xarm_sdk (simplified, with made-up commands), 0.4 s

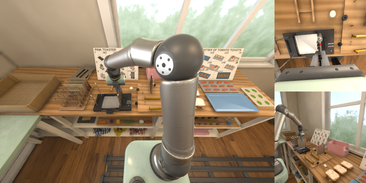R 434 281 985, 1 0 -100, 3 -100 0, 11. Base. Camera 10 150 1480, 64 0 -77, 0 -100 0
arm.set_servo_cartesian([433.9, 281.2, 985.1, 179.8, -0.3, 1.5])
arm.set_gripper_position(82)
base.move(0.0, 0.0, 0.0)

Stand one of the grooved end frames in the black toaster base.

arm.set_servo_cartesian([434.0, 280.4, 960.9, 180.0, -0.3, 1.5])
arm.set_gripper_position(1)
